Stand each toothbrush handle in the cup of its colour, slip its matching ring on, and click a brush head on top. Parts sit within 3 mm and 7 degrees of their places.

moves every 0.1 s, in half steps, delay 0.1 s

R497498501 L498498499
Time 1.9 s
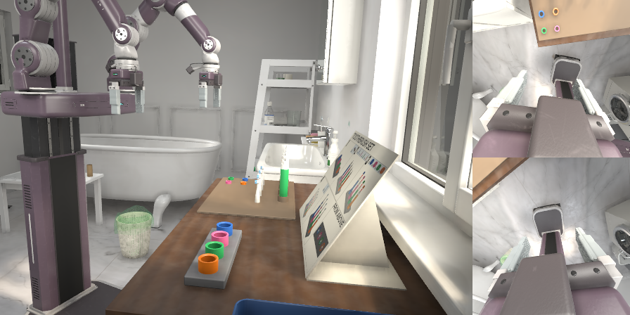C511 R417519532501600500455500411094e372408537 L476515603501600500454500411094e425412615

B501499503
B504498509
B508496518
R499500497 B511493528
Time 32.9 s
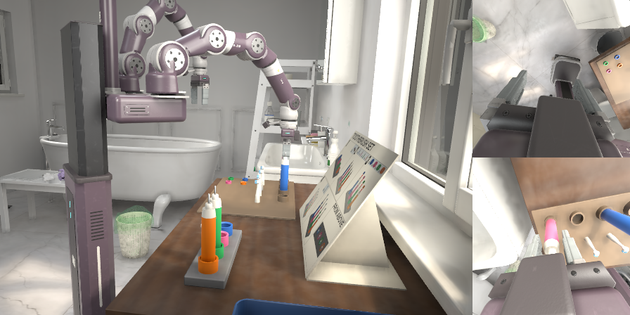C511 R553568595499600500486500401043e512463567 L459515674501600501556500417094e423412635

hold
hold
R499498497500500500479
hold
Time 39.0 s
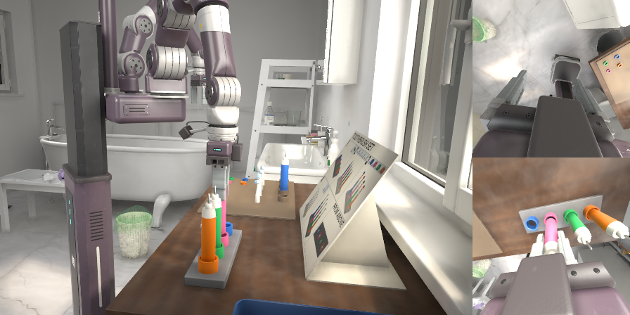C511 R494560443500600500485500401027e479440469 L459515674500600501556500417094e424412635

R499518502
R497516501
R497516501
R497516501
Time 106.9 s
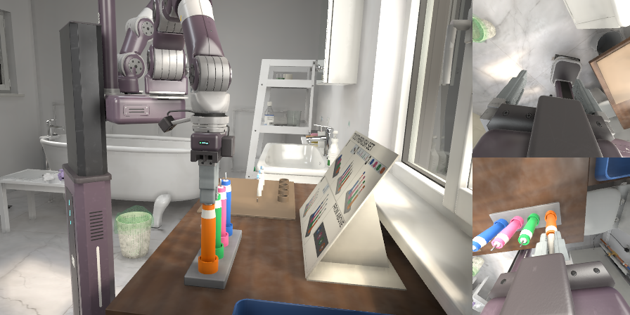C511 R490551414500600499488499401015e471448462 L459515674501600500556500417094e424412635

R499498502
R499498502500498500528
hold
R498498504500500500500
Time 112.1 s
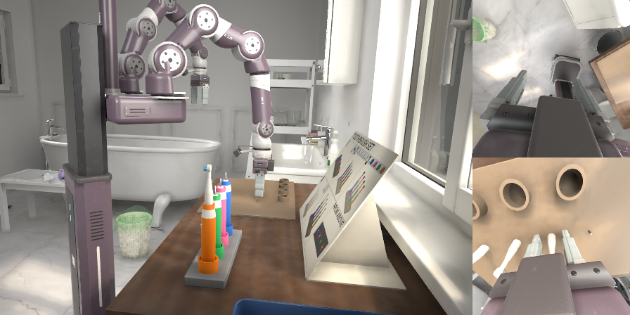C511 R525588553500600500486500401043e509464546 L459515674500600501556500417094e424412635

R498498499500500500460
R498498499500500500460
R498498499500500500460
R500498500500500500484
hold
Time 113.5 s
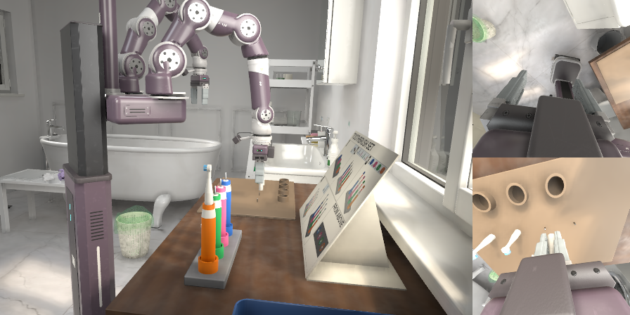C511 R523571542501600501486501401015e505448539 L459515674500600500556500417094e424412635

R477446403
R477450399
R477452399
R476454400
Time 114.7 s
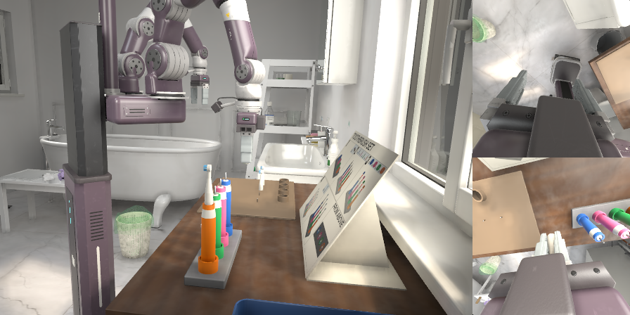C511 R508543477500600501487501401015e482425499 L459515674500600500556500417094e424412635

R470466395
R469468392
R467474392
R465480391
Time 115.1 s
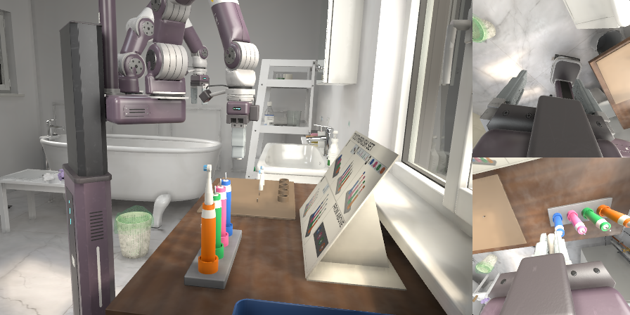C511 R501536454500600501487501401015e476425489 L459515674500600500556500417094e424412635

R464490390
R464502394498500499500
R466518404
R470528424
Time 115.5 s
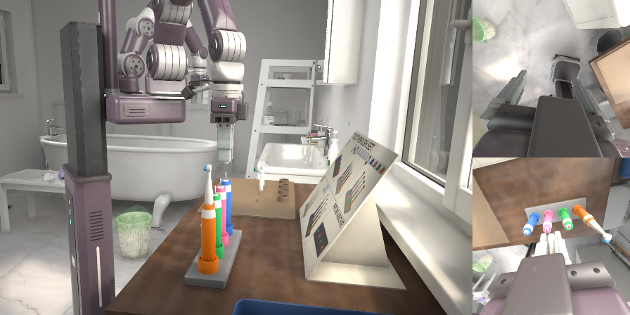C511 R495537435500600501487501401015e472430477 L459515674501600500556500417094e424412635

R480532453
R490530480
R495518496
hold
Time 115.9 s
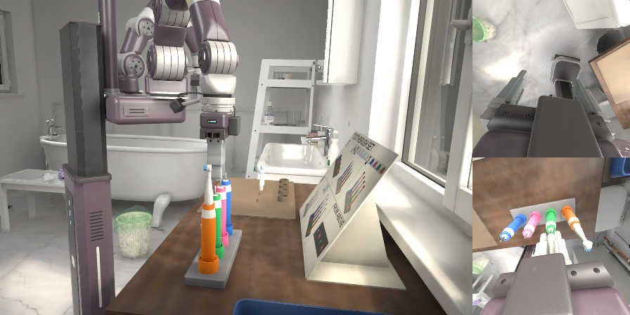C511 R492543428500600500487500401015e472436472 L459515673500600501556500417094e424412635

hold
hold
R497508501
R496516503
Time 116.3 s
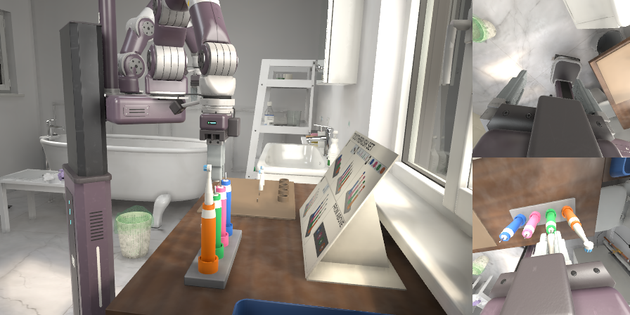C511 R492545428500600500487500401015e472436471 L459515674501600501556500417094e424412635

R496518503
R497516501
R497516501
R497518501
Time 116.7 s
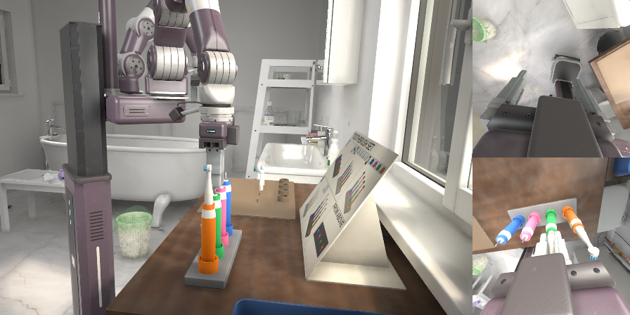C511 R492548428500600500487500401015e473439470 L459515674500600501556500417094e424412635

R497520501
R499522502
R498526504
R496530503
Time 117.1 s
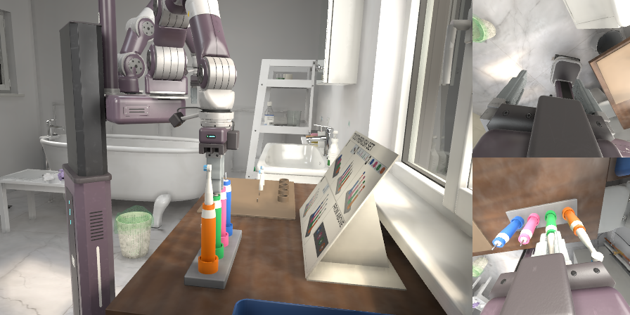C511 R492551429500600499487499401015e473441469 L459515674501600500556500417094e424412635

R497524501
hold
hold
hold
R499512502
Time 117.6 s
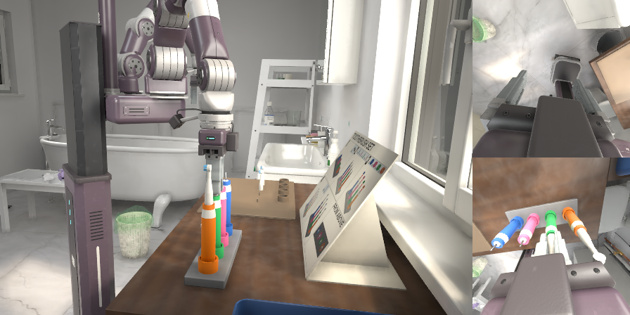C511 R492551429500600499487499401015e473441469 L458515674501600500556500417094e424412635

R499500502
R500498500
R500498500502500501528
hold
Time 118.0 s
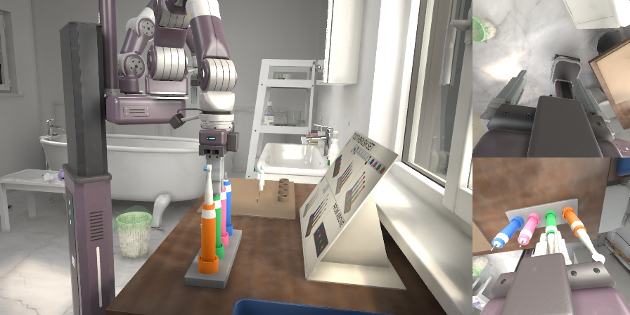C511 R492551428500600500487500401039e473441469 L459515673500600501556500417094e424412635

hold
hold
R502498501
R521492501
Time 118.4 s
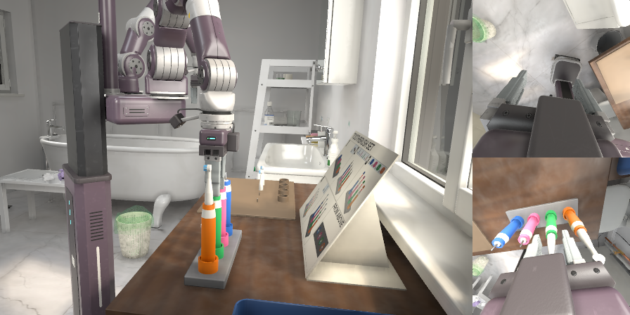C511 R493551428500600500487500401043e473441469 L459515674501600501556500417094e424412635

R541486506
R557482525
R563484545
R555488570
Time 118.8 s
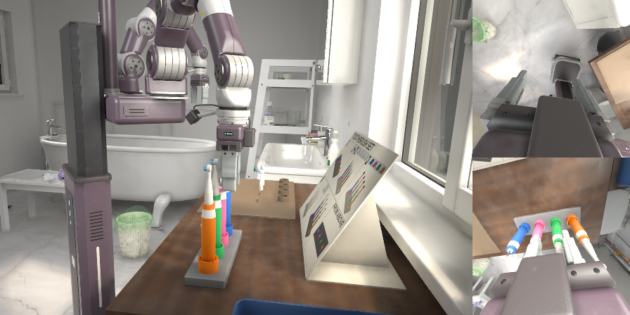C511 R505547435500600500487500401043e479439473 L459515673500600501556500417094e424412635

R545494592500500500500
R534500602
R525504607
R519506609
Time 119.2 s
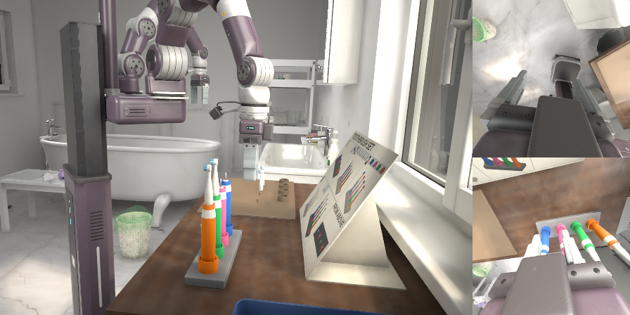C511 R512548454499600499486499401043e485434484 L459515674500600501556500417094e424412635

R517508610
R514510611e514492560 Le499500502
R510512611
R510512611
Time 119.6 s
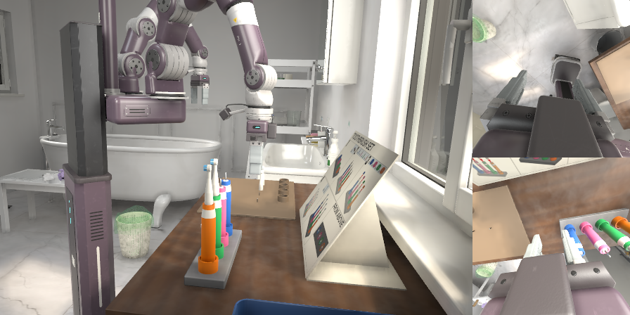C511 R517550477500600499486499401043e489432497 L459515674500600501556500417094e424412635

R508512610
R509512608
R507514612500502500500
R508512610
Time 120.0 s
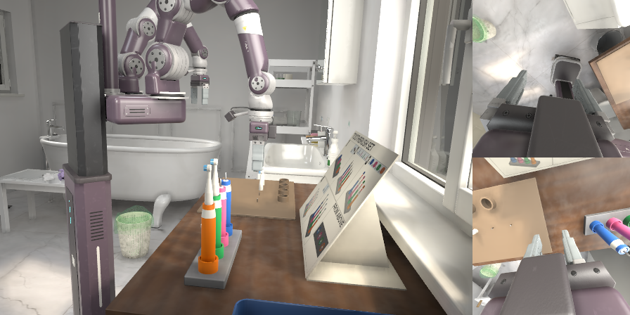C511 R519553501500600499486499401043e494432510 L459515674500600501556500417094e424412635

R507512607503500499500
R508514610
R509514608
R510514609
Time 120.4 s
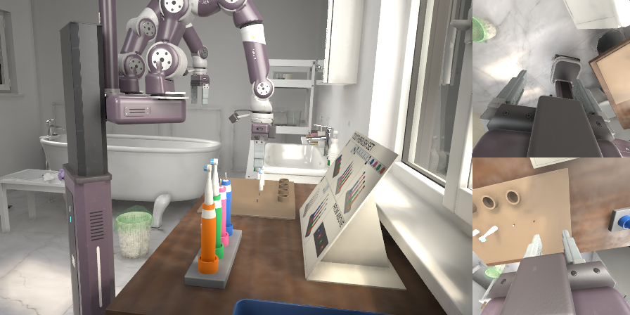C511 R522556525500600499486499401043e498434525 L459515674500600501556500417094e424412635

R510514609
R510516609
R511516607
R512518610
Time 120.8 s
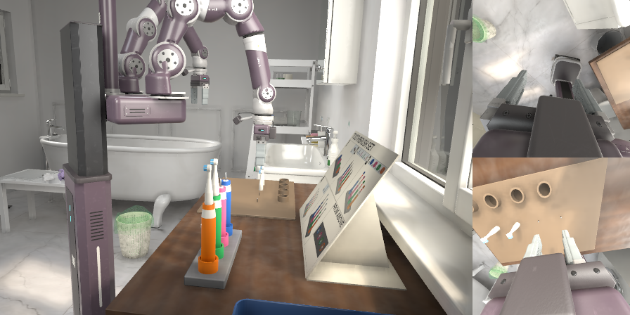C511 R525560551500600499486499401043e500438541 L459515674500600501556500417094e424412635

R512520605
R509526593
R508528577501500498500
R506530549
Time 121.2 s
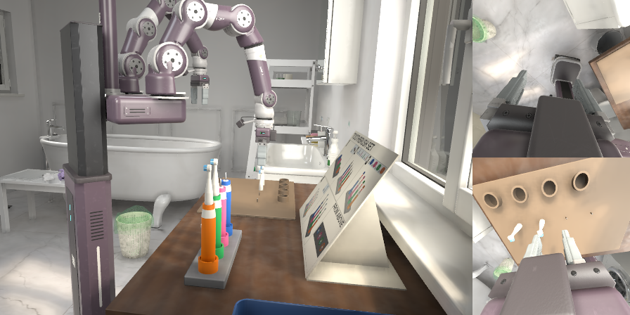C511 R527565568500600499486499401043e501445554 L459515674500600501555500417094e424412635

R503530521
R500518504
hold
hold
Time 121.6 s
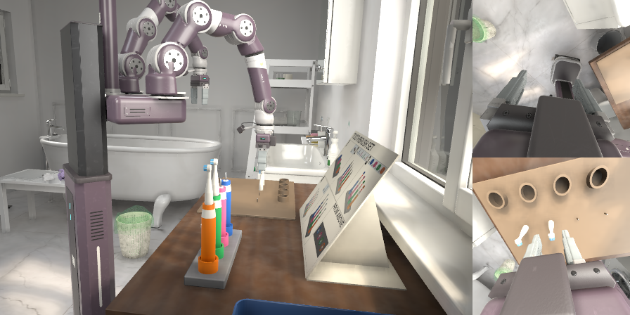C511 R528569571500600499486499401043e502449556 L459515674500600501556500417094e424412635

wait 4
R499498497
hold
hold
hold
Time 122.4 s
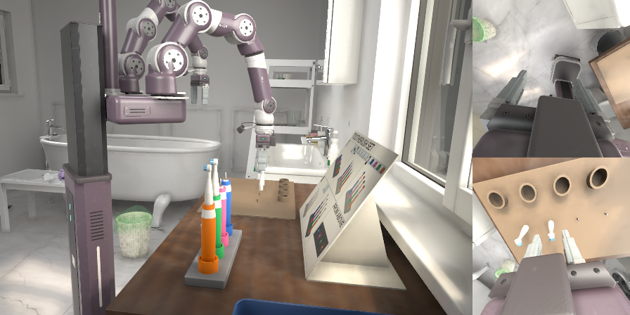C511 R528569571500600500486500401043e502449556 L459515674500600500556500417094e424412635

R498518499
R498540499
R498558499
R499564497
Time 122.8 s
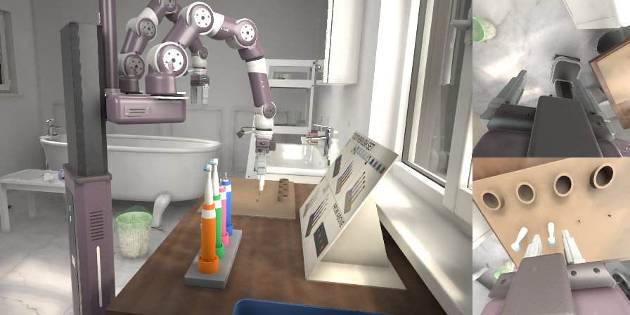C511 R528577571500600500486500401043e504456557 L459515674501600501556500417094e424412635

R499554497
R498540499
R496528498
R498518499
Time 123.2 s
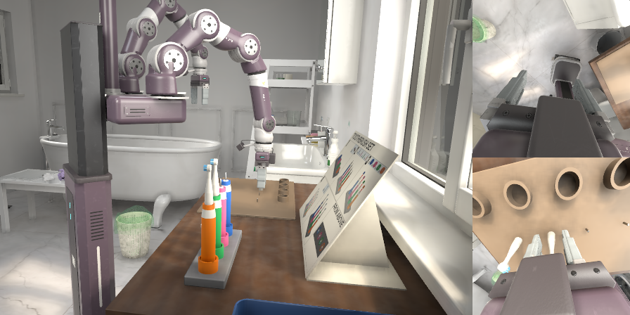C511 R528587571500600500486500401043e507465559 L459515674501600501556500417094e424412635

R498508499
hold
hold
R499498497500500500460
R499498497500500500460
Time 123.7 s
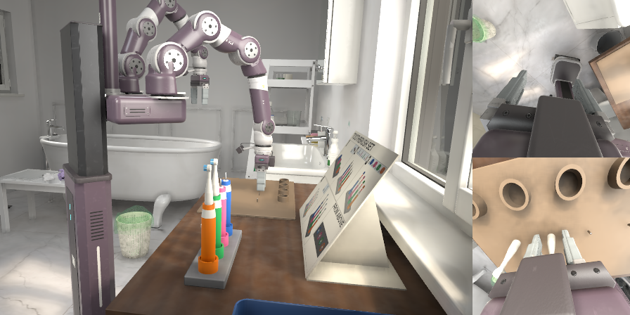C511 R528588571500600500486500401043e507466559 L459515674500600500556500417094e424412635

R500498500500500500460
R498500499500500500484
hold
hold
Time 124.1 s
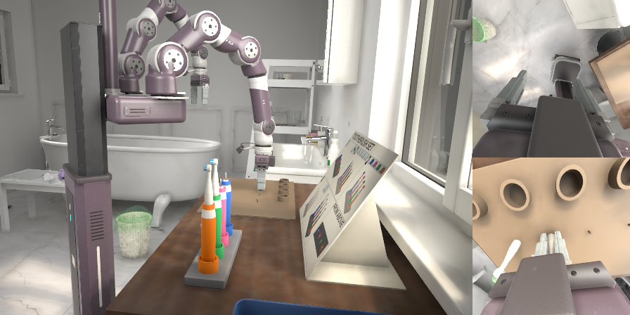C511 R528588571500600500486500401015e507466559 L459515674500600500556500417094e424412635

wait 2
R499478497
R498454495
R494440484
R489440466
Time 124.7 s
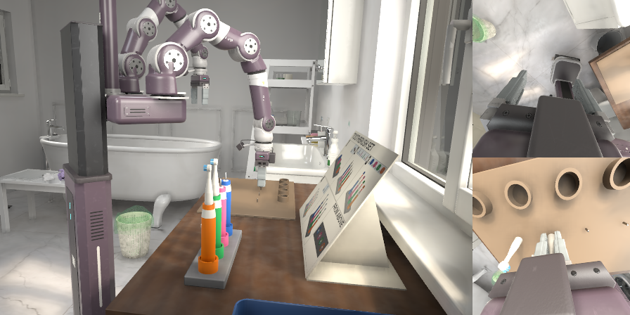C511 R528582570501600500486500401015e505458557 L459515674500600500556500417094e424412635

R484444440
R480448420
R477452407499500502500
R475456404
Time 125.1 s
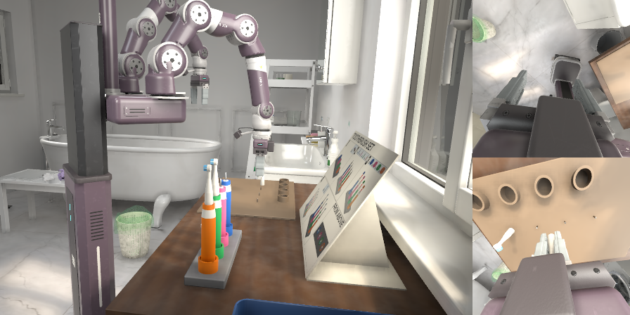C511 R524571557501600500486500401015e503446546 L459515674500600500556500417094e424412635

R474458401499500502500
R474460401
R475462399e476462429
R474464401e471468431
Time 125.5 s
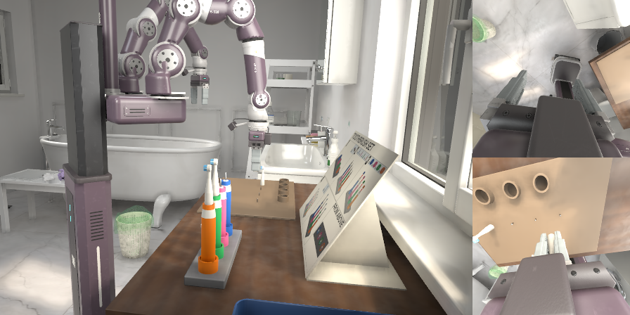C511 R518561533500600501486501401015e499437531 L459515674500600500556500417094e424412635

R474462401
R474462401
R476462402
R474462401
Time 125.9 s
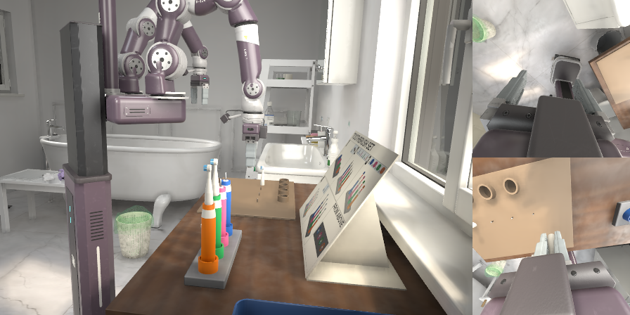C511 R513553512500600501486501401015e491430516 L459515674500600500556500417094e424412635

R474460401
R474462401499500502500
R476462400
R475462398
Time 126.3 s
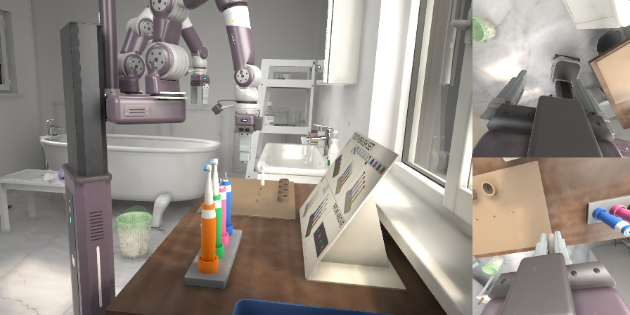C511 R508546494500600501486501401015e483424505 L459515674500600500556500417094e424412635

R475464398
R474466397
R474470397
R474476397
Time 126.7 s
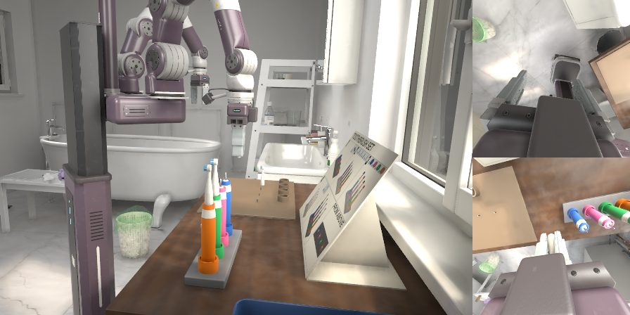C511 R502538473500600501486501401015e476422496 L459515674500600500556500417094e424412635

R473486394498498499500
R472498396
R477514409
R481526429
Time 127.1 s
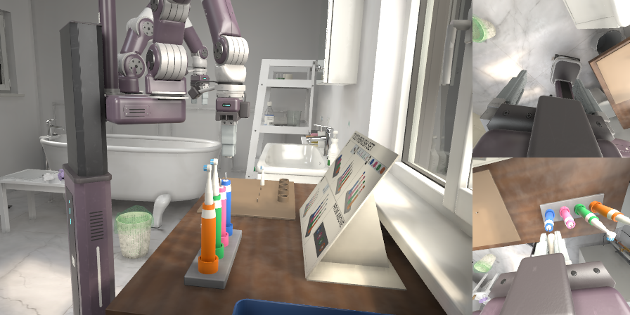C511 R497537451500600501487501401015e473426485 L459515674501600500556500417094e424412635

R488530455
R493528481
R496518494
hold
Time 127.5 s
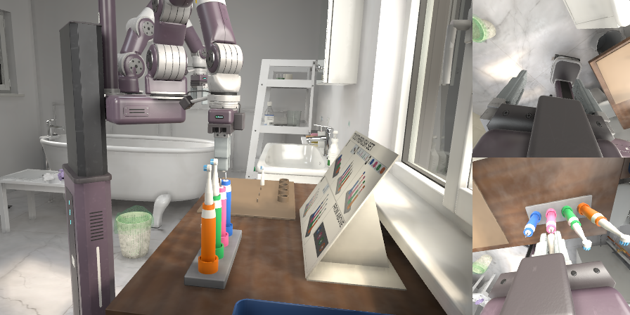C511 R495543443500600500487500401015e474431479 L459515673500600501556500417094e424412635

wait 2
R499498502
hold
R498498504
hold
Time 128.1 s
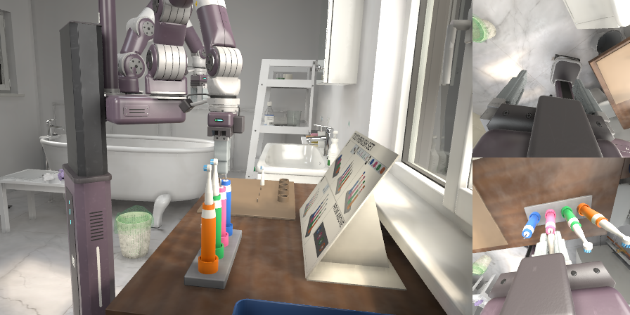C511 R495543443500600500487500401015e474431479 L459515674500600501556500417094e424412635

hold
hold
R496506503
R496516503
R496518503
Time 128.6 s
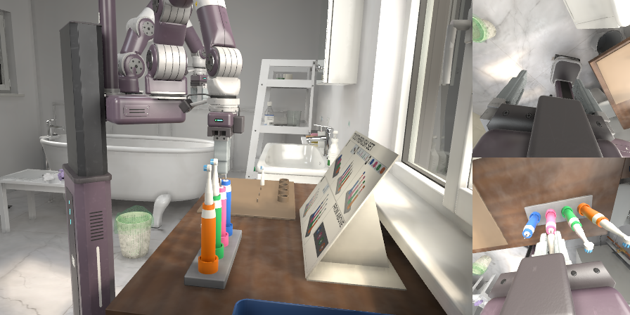C511 R494545444500600500487500401015e474432479 L459515674500600501556500417094e424412635

R497516501
R497516501
R499518502
R499520502
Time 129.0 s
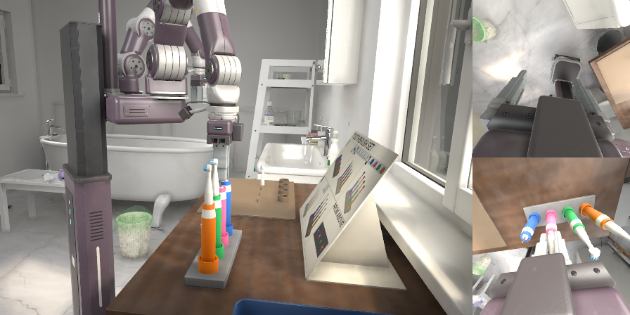C511 R494548443500600500487500401015e475434477 L459515674501600501556500417094e424412635

R497524501
R497524501
R498528504
R499526502
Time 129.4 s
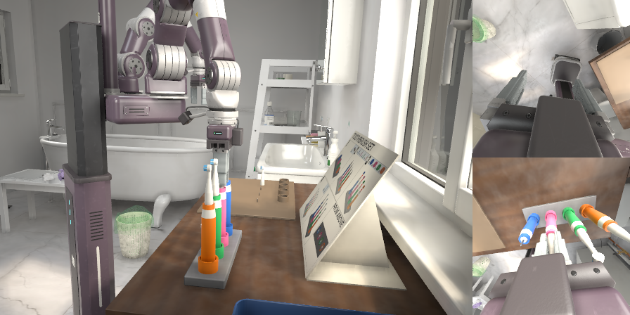C511 R494551444500600499487499401015e476436476 L459515674501600500556500417094e424412636

R499522502502500501500
hold
hold
R499510502
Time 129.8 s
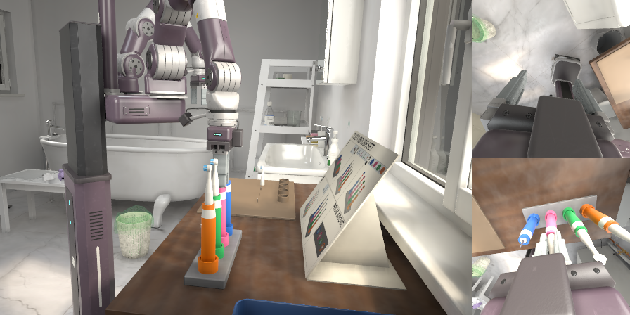C511 R494551444500600499487499401015e476436476 L458515674501600500556500417094e424412636

R499500502
R499498502
R497498501502500501528
hold
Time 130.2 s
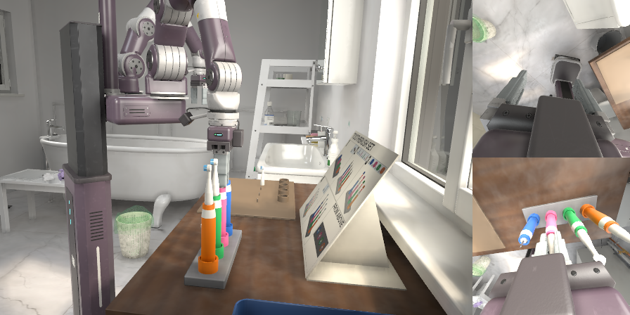C511 R494551443500600500487500401015e476436476 L459515673500600501556500417094e424412635

hold
R499498502
hold
hold
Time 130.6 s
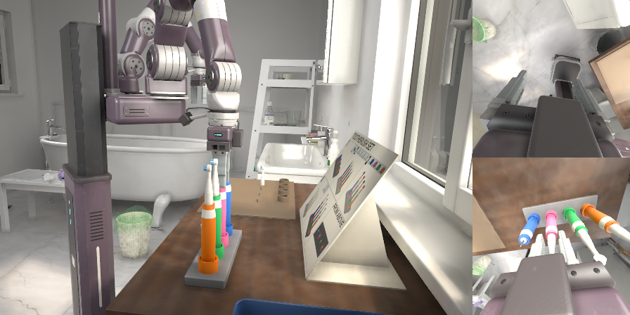C511 R494551444500600500487500401043e476436476 L459515674500600501556500417094e424412635

R502496501
R521490501
R542484504
R555484524
